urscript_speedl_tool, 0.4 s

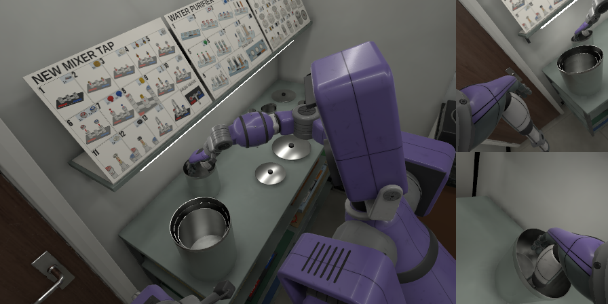R -189 757 748, 1 100 0, -93 1 38, 73, tips 15 5 125, 21 94 126, 4 92 126, -12 95 121. L -170 545 171, 0 100 0, 78 0 -63, 96, tips 15 12 123, 21 -106 124, 4 -106 125, -13 -107 122. Base. Camera 847, -8 65 75, 99 11 0

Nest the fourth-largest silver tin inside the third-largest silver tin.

speedl(in_tool([-0.001, -0.042, 0.002, 0.11, 0.00, 0.00]), a=5) # right
rq_move(0) # right
set_thumb([0.003, -0.059, -0.022]) # right
set_index([0.000, 0.032, -0.007]) # right
set_middle([-0.003, 0.056, -0.011]) # right
set_ring([0.000, 0.035, -0.004]) # right
speedl(in_tool([0.000, 0.000, 0.000, 0.00, 0.00, 0.00]), a=5) # left
rq_move(0) # left
set_thumb([0.000, 0.000, 0.000]) # left
set_index([0.000, 0.000, 0.000]) # left
set_middle([0.000, 0.000, 0.000]) # left
set_ring([0.000, 0.000, 0.000]) # left
set_base([0.000, 0.000, 0.000])
